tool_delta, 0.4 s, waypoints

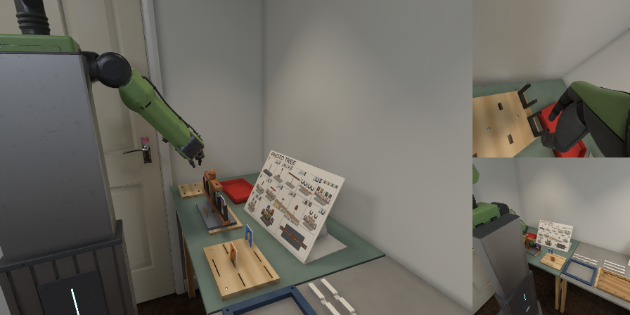R -218 390 1247, 19 98 -10, 60 -3 80, 13, tips 15 27 124, 15 66 125, 6 44 75, -10 40 66. Base. Camera 558, -1 28 96, 100 3 0

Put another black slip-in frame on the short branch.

R535555524487486453499t500500500i499500500m500500500r500500500 B500500500
